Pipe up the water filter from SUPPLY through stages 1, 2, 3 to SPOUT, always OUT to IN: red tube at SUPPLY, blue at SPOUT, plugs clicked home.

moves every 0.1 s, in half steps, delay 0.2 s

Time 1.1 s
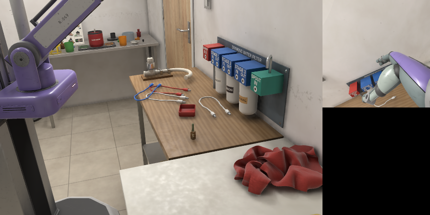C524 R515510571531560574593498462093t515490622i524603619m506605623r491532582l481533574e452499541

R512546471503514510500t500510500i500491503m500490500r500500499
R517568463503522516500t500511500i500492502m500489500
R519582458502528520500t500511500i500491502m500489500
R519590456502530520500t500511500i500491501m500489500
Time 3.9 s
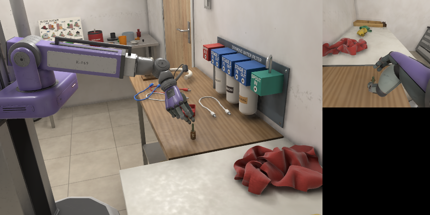C524 R519628514555583493486501401044t515518622i524577623m506577623r491531579l482532571e468582543

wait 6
R498498496
hold
hold
R500500498t500501500
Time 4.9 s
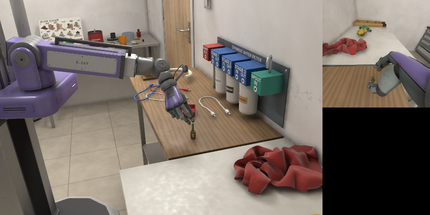C524 R519628514554584493486501401044t515518622i524577623m506577623r491531579l482532571e468582543

R502512498t500504500i500496500m500496500
R504526496498502500500i500495500m500495500
R504538494t500501500i500499500m500499500
R502542494t500507499i500497500m500497499r500499498l501500499
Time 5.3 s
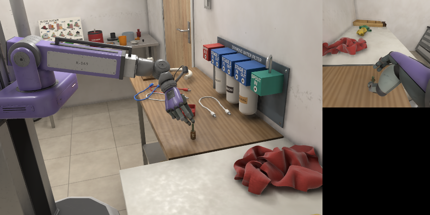C524 R520630513554584492485500401037t515521622i524574623m506574623r491531579l482532571e469585543

R500542496500500502500t500500501i500499500m500499500r500500499l501500500
R500542496t500502500i500498500m500498500
R500538496t501509498i500494499m500494499r500499497l501500498
R500530498t500499500i500499500m501500500r500500499l500500501
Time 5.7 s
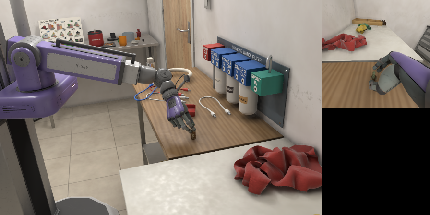C524 R520639513554584491485499401033t515524622i524572623m506572623r491531578l482532570e470590543

R500520500i500501500m500502500r500500501
R498512500m500503501r500500501
R498504498t500498500
hold
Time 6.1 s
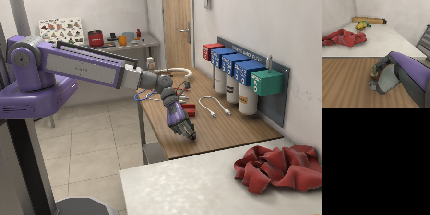C524 R520645513554584491485499401033t515523622i524571623m506572623r491531578l482532571e471597543

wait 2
Rt500503500i500498500m500496500
Rt500505500i500496500m500495500
Rm500494500
Rt500504500i500496500m500494500
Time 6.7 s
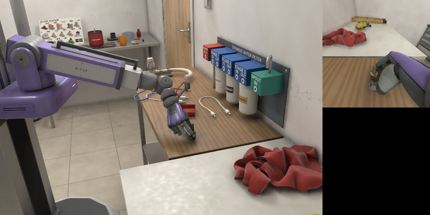C524 R520645513553584491485499401028t515526622i524570623m506569623r491531578l482532571e471597543

Rt500503500i500496500m500494500
Rt500503500m500494500
Rt500504500i500496500m500494500
Rt500499500i500496500m500499500
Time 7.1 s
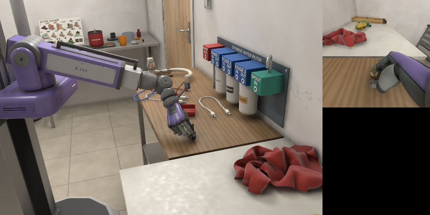C524 R520645513553584491485499401019t515529622i524565623m506562623r491531578l482532571e471597543

Ri500496499
Ri500496499
Rt500502499i500501500m500498499
Rt501508498i500501500m500496498r500500498l501500499
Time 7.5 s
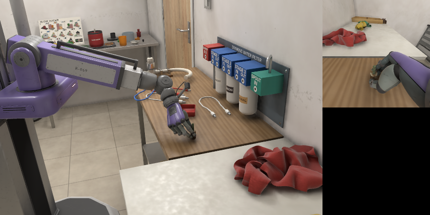C524 R520645513553584491485499401018t515528622i524561622m506561623r491531578l482532571e471597543

Rt501512497i499498500m500494498r500499496l501500497
Ri499496499m500494498l502499496
Ri499495499m499493498r500499496l502499496
Rm499493497r500499496l502500496
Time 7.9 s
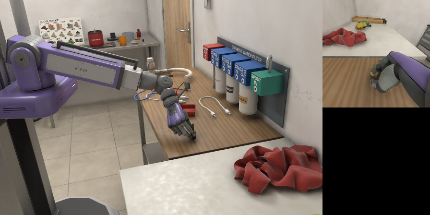C524 R520645513553584491485499401015t516531621i523562623m507560623r492530576l482531568e471597543

Rr500499496l501499496
Rr500499496l501499496
Rr500499496l501499496
R500494500t500510497r500499496
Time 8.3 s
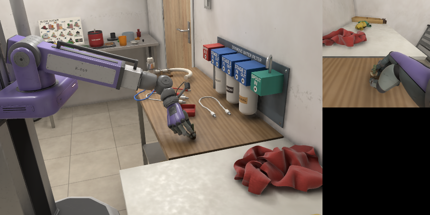C524 R520645513553584491485499401014t516531622i523561623m506559623r492529571l483530562e471597543

R500486500r500499496l500500498
R498474506r500499496
R501462516
R505456534500498500500r500500497l501501499
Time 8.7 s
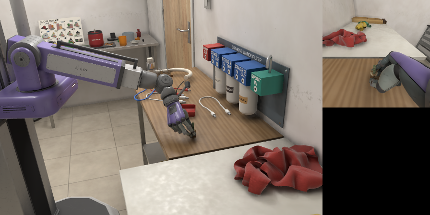C524 R520642513553584491485499401014t515531622i523561623m506559623r492528567l483530559e471594543

R506454552500494500500
R510456569500488500500
R513460583500482498500
R513466591500476498500t499509497r500501498l500501500
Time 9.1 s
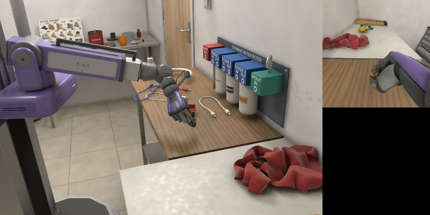C524 R522633524554584494489499401014t515531622i523561623m506559623r492528566l484531557e471587551

R511474591502472500500
R512480593502470500500
R514484593500470500500
R514488593500468500500
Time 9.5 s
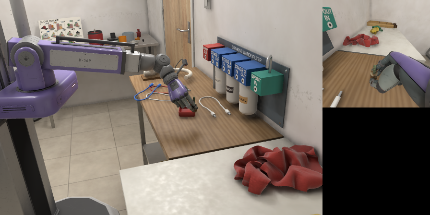C524 R524628541554584502505499400015t515530622i523561622m506559623r492529565l483531557e469583560

R515492591502468500500
R513494591502468500500
R513496591502466500500
R513500591502466498500
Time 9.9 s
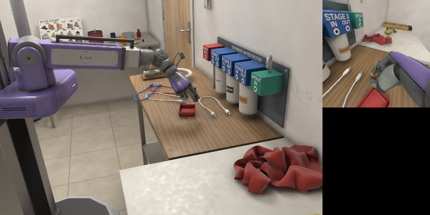C524 R528626565551584516530499405015t514530622i523561622m506559623r492529565l483531557e468581573

R515502591502468498500
R515504591502468500500
R513508591500468500500
R513512591500468500500
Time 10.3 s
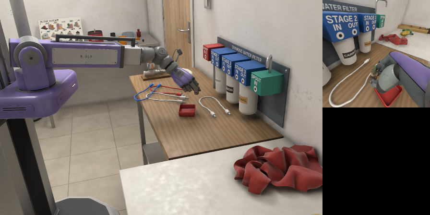C524 R532626586547584528552499415015t514530622i523561622m506559623r492529565l483531557e469582583

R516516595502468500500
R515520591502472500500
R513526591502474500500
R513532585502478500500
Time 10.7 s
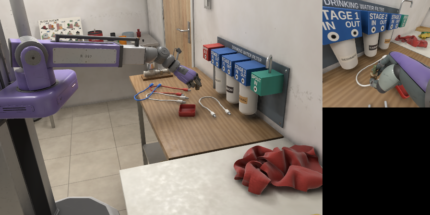C524 R535630606539584537570499428015t514530622i523561622m506559623r492529565l483531557e472585593

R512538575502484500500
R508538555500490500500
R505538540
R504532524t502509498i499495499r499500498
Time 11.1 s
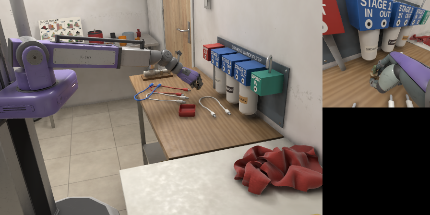C524 R537638623534584541578499437013t514531621i523561623m506558622r492529565l483531557e476592603

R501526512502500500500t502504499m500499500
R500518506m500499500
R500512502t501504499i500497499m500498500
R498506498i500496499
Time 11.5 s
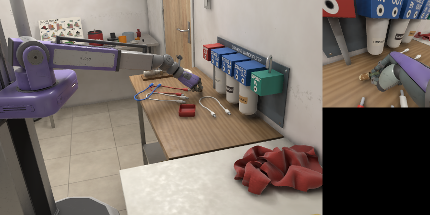C524 R538644627534584542578499437001t515539619i523558622m506553621r492529564l483531556e477597607

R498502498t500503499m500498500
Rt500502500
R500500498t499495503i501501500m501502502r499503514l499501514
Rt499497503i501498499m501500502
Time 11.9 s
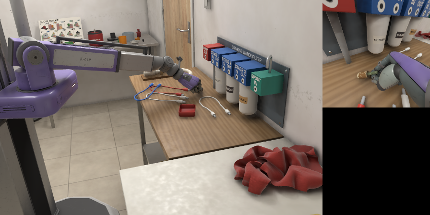C524 R538645627534584542578499438000t516542619i523554621m506551621r492529564l483531556e477598607

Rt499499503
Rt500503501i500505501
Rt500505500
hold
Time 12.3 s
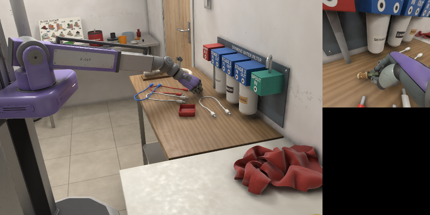C524 R538645627534584542578499438000t515540622i524554621m507552623r491532578l482532570e477598607

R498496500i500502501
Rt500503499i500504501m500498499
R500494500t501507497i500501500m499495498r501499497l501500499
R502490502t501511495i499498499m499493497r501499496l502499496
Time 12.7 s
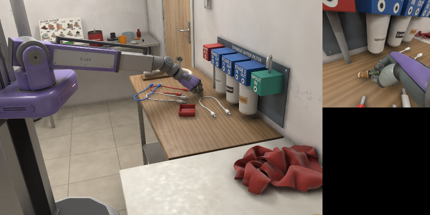C524 R538645627534584542578499437000t515542622i524561622m507552623r491532579l482532570e477598607

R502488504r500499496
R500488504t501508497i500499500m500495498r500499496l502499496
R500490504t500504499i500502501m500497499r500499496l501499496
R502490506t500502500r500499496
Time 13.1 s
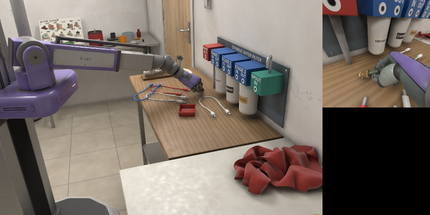C524 R539643628534584542578499437000t516545621i523559622m507551623r492531575l483531565e478597608

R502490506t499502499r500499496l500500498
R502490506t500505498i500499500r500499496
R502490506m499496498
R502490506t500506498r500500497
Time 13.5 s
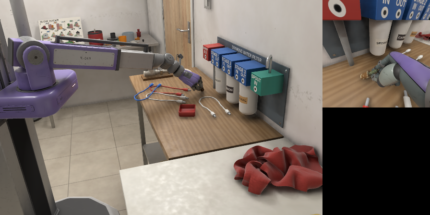C524 R539642629534584542578499437000t516544622i523561623m507552623r492529571l483531562e478595609

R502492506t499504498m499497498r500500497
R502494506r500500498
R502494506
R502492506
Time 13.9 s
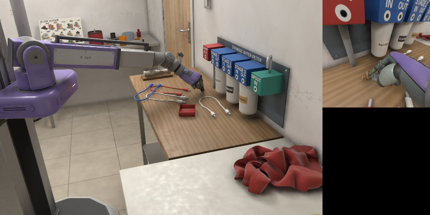C524 R540641631534584542578499438000t516545621i523560622m506552623r492529569l483531561e479594610

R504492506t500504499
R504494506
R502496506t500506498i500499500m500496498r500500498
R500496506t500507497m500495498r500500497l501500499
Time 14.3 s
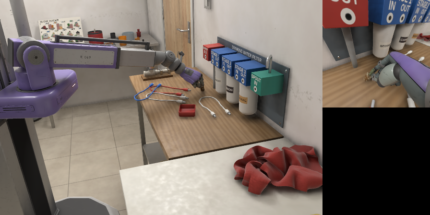C524 R541640632534584542578499437000t516545621i523560622m506552623r492529569l483531561e480594612

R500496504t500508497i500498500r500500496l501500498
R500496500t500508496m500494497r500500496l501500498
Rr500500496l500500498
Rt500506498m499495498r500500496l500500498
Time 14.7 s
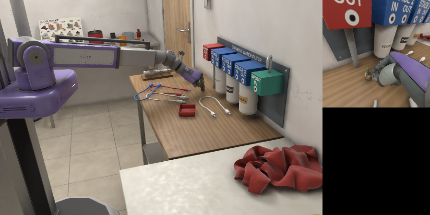C524 R541639634534584542578499437000t516547621i523559622m506552623r492529567l483531559e481593613

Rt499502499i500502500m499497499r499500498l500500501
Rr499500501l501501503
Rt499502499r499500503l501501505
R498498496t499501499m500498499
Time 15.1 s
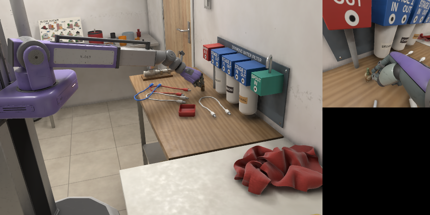C524 R541639633534584542578499437000t517546621i523560622m506552623r492529565l483530557e481593613

R493498493t499494501i501503501m500505500r500500503l501500506
R487494483t499485501i501507501m500514500r500500505l500501505
R478488472t499481501i500508501m500517500r500500506l500501508
R468484474500500496500i500506500
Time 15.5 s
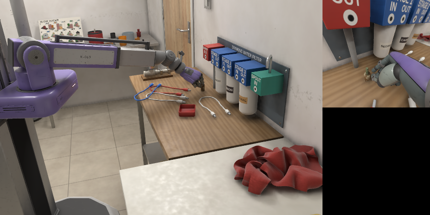C524 R540639632534584542578499438005t516540622i524564623m506557623r492529571l483531563e479593612

R456484500501500490500i500503500r500501503l500500504
R450486524503500484500l500501502
R451490534502502480500i500500499r500501501l500501502
R460494529502502480500r499501501l500501502
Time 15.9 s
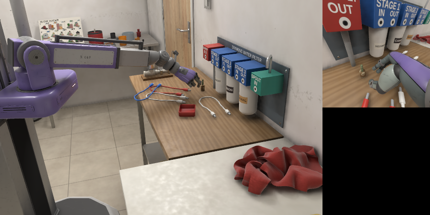C524 R533636631538582543578496438028t515526622i524569624m506569623r492530577l482531569e473592609

R470496523503502484500
R479496516503502490500
R489498507
hold
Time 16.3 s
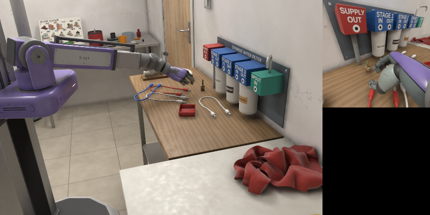C524 R526635637550575543576486436029t515525622i524569623m506570623r491531578l482532570e460596615

hold
hold
B503494500
B508481500
B514466500
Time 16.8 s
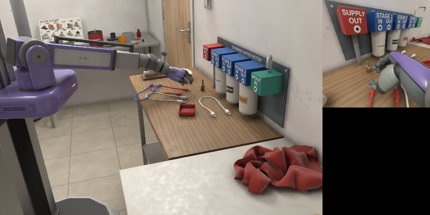C524 R525635637550575543576486436029t515525622i524569623m506570623r491531578l482532570e460597614

B519456500
B522451500
B521452500
R500500502 B518459500
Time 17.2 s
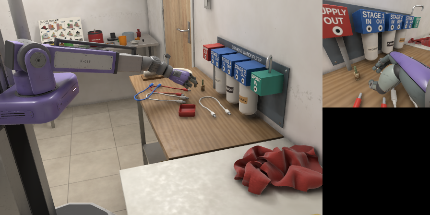C524 R532635619550575543576486436029t515525622i524569623m506570623r491531578l482532570e466596596

B513471500
B506486500
hold
hold
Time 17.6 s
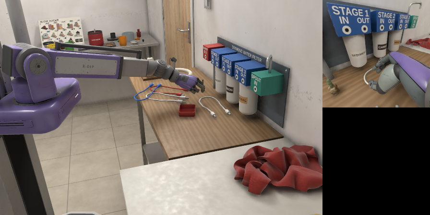C524 R537635605550575544576487436029t515525622i524569623m506570623r491531578l482532570e471597583

hold
hold
hold
hold
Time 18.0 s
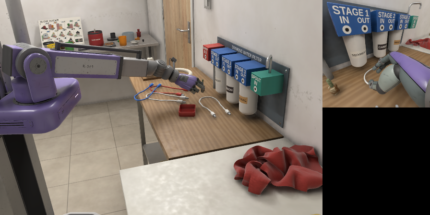C524 R537635606550575543576486436029t515525622i524569623m506570623r491531578l482532570e471597583

hold
R481496514502502494500
R463496533501502490500
R442494555498500496500
R430492572496498506500
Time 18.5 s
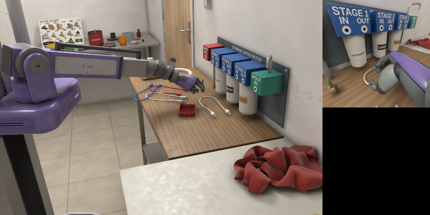C524 R534635608553573543575485435029t515525622i524569623m506570623r491531578l482532570e467598586

R418494583499494508500
R415498587501492510500
R419498587494492521500
R428496582480492532500
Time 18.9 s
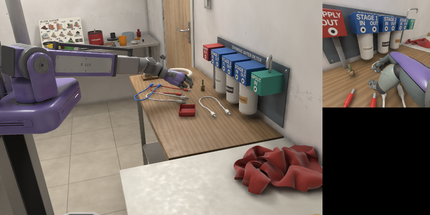C524 R519634624550575543577486437029t515525622i524569623m506570623r491531578l482532570e455595600

R436496577471492536500
R438496575465492539500
R438498573463494539500
R436500575461496537500
